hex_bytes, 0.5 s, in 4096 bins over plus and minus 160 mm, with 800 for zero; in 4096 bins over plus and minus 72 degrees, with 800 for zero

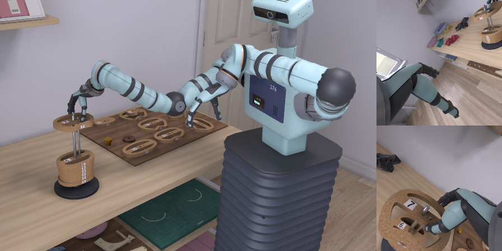R -347 635 1380, -17 97 -17, -72 0 69, 51, tips 12 7 105, 17 72 106, 4 69 106. L 78 512 1135, 0 100 0, 86 0 51, 81, tips 13 10 103, 18 -89 104, 3 -90 105. Base. Camera 1668, 3 42 90, 100 -6 0

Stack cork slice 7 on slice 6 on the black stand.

6D9804C9E8008008008CB800800800800800800800800800800800800800800800000800800800800800800800800800800800800
